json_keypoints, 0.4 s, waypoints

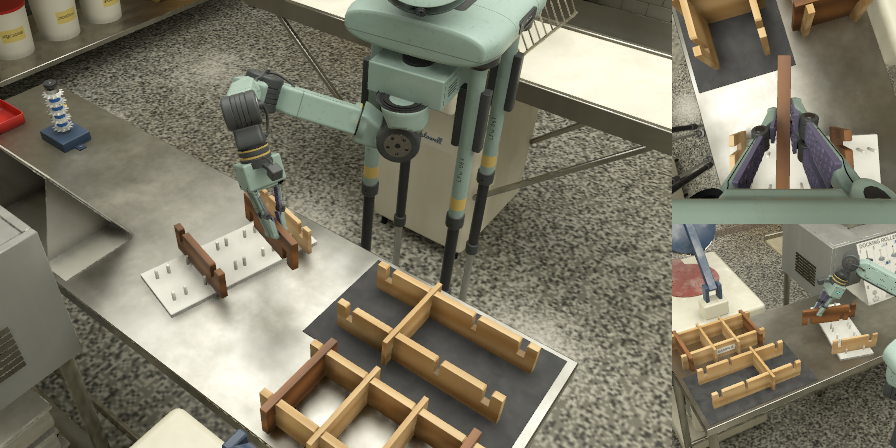R 708 -40 1029, 18 41 -89, 91 -41 0, 14. Base. Camera 1515 583 1921, -65 -39 -66, -52 85 1
{"arm": {"points": [685.9, -88.7, 1136.0, 692.0, -32.8, 1028.6, 723.4, -46.7, 1028.6]}, "base": [0.0, 0.0, 0.000]}

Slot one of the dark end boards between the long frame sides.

{"arm": {"points": [682.2, 63.2, 1157.0, 707.4, 112.1, 1049.9, 723.5, 99.6, 1049.9]}, "base": [-0.1, 0.1, 0.000]}
